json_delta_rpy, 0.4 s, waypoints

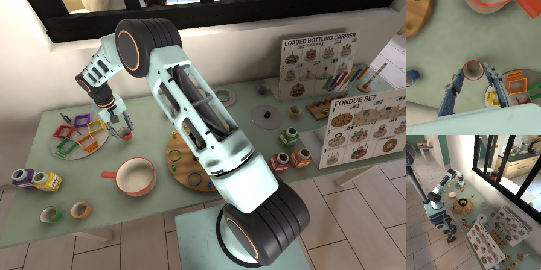R 534 343 81, 0 -1 -100, -56 83 -1, 54. Base. Camera -10 119 750, 55 -13 -83, -23 -97 0

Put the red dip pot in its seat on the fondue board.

{"arm": {"position": {"x": -20.0, "y": -63.4, "z": 70.7}, "rotation": {"roll": -0.2, "pitch": 0.5, "yaw": -13.4}, "grip": 0.32}, "base": {"forward": 0.0, "left": -0.2, "turn_left": 0.0}}
